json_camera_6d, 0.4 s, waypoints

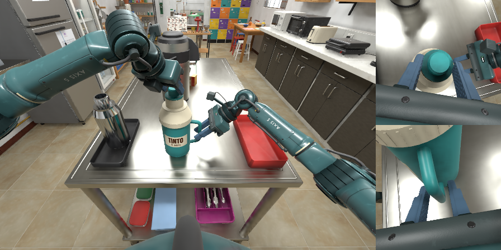R 38 31 584, -71 53 46, 2 -64 77, 31. L -47 -109 458, 27 20 94, 92 25 -31, 48. Base. Head 0 40. Camera 1383, 0 -76 -65
{"right": {"position": [0.038, 0.031, 0.584], "rotation": [-0.701, -0.557, -0.445, 0.024, -0.642, 0.766], "gripper": 0.031}, "left": {"position": [-0.047, -0.109, 0.458], "rotation": [0.300, -0.947, 0.115, 0.916, 0.252, -0.312], "gripper": 0.048}, "base": [0.000, 0.000, 0.000], "head": [0.000, 0.701]}

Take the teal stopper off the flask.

{"right": {"position": [0.033, 0.035, 0.587], "rotation": [-0.701, -0.558, -0.445, 0.026, -0.643, 0.765], "gripper": 0.031}, "left": {"position": [-0.045, -0.107, 0.464], "rotation": [0.299, -0.947, 0.113, 0.916, 0.252, -0.312], "gripper": 0.048}, "base": [0.000, 0.000, 0.000], "head": [-0.001, 0.699]}
